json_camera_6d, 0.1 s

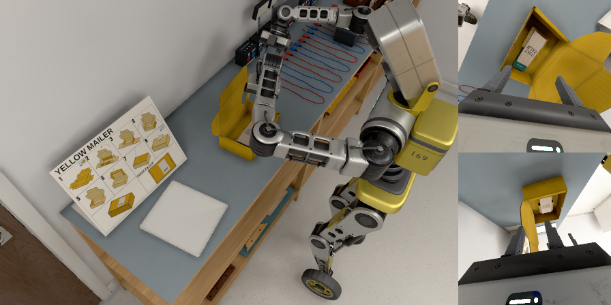R 149 -356 1473, -34 90 27, 86 41 -31, 40. L 102 -182 1344, -16 49 85, -97 -21 -6, 90. Base. Camera 1184, 0 -60 -80
{"right": {"position": [0.149, -0.356, 1.473], "rotation": [0.387, -0.124, 0.914, 0.857, 0.413, -0.307], "gripper": 0.040}, "left": {"position": [0.102, -0.182, 1.344], "rotation": [-0.153, 0.842, -0.517, -0.975, -0.215, -0.062], "gripper": 0.090}, "base": [0.000, 0.000, 0.000]}

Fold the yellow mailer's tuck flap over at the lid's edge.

{"right": {"position": [0.149, -0.356, 1.473], "rotation": [0.387, -0.124, 0.914, 0.857, 0.413, -0.307], "gripper": 0.040}, "left": {"position": [0.088, -0.207, 1.315], "rotation": [-0.053, 0.866, -0.497, -0.976, -0.149, -0.157], "gripper": 0.090}, "base": [0.000, 0.000, 0.000]}
